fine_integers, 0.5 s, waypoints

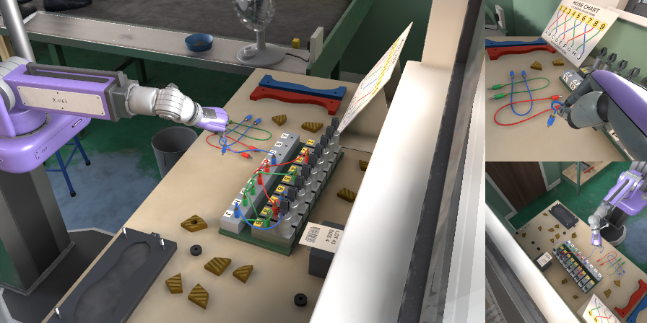R 590 203 129, -19 37 -91, 81 58 7, 0, tips 18 50 121, 16 59 122, 6 33 78, -8 29 64, -17 31 57. Base. Camera 1186 -884 962, -34 72 -61, 92 40 -4
59040,20290,12879,-12567,-24732,-3611,0,1800,5035,12089,1627,5860,12155,638,3331,7779,-782,2871,6403,-1713,3093,5657,0,0,0

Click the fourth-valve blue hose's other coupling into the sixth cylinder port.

61359,12647,6973,-12125,-23990,-4052,0,2359,9131,8764,2562,1538,9506,727,3228,7397,-859,2919,6349,-1649,3097,5727,10,-6,-3
